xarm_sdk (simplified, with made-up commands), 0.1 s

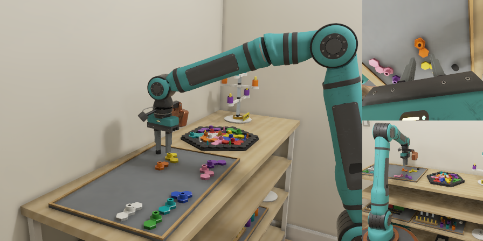R 725 -114 80, 0 -1 -100, 90 -44 0, 36. Camera 433 1058 511, 18 -95 -26, -98 -19 0
arm.set_servo_cartesian([724.7, -114.4, 80.2, 180.0, 0.3, 63.9])
arm.set_gripper_position(274)

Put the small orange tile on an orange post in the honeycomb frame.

arm.set_servo_cartesian([731.3, -93.5, 72.9, 180.0, -0.1, 64.0])
